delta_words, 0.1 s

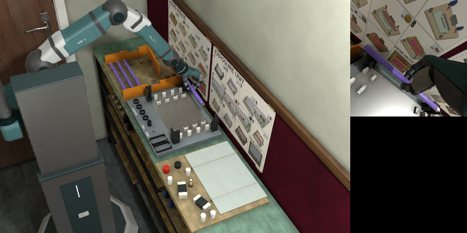R 82 1260 1559, 0 100 0, 92 0 40, 11, tips 15 31 124, 21 57 125, 4 57 125. Base. Camera 2225, 0 68 73, 100 0 0

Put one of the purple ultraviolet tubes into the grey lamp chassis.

R right 1 down 6 near 4 tipaway 0 close 11t501513497i500492497m500496498
